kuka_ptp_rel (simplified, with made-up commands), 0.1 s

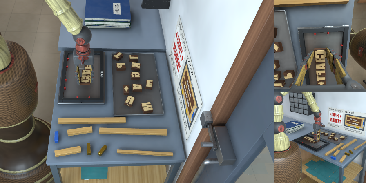R joints 6 4 35 111 0 30 -98, 465 -47 79, 0 0 -100, -100 -2 0, 49. Torso joints 253. Base. Camera 573 -1047 1197, 10 63 -77, 99 -5 9

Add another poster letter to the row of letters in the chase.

PTP_REL {A1 0.08, A2 0.64, A3 0.45, A4 -0.29, A5 0.01, A6 -0.79, A7 -0.09}
GRIP(40.0)
